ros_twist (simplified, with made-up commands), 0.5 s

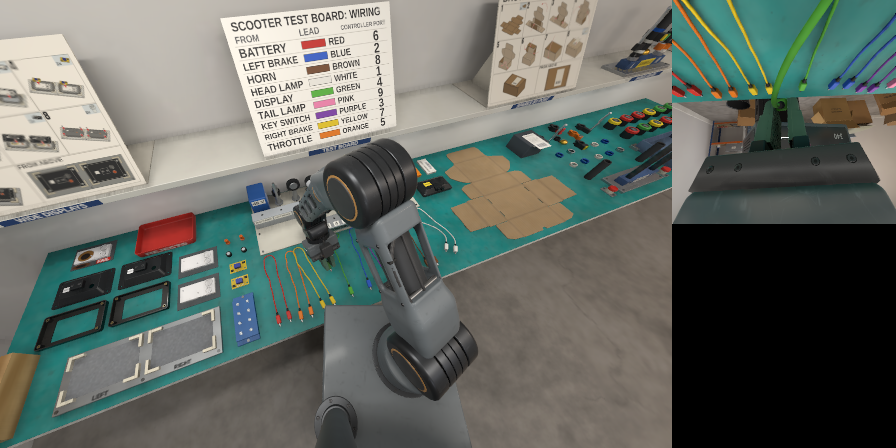R 319 192 902, -39 -25 -89, 55 -84 0, 12. Base. Head 0 55. Camera 11 167 1559, 57 0 -82, 0 -100 0

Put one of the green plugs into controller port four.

twist: {linear: {x: 0.207, y: 0.065, z: 0.029}, angular: {x: 0.58, y: -0.70, z: 0.38}}
gripper: {position: 0.000}
cmd_vel: {linear: {x: 0.000, y: 0.000}, angular: {z: 0.000}}
head: {pan: 0.00, tilt: 0.00}
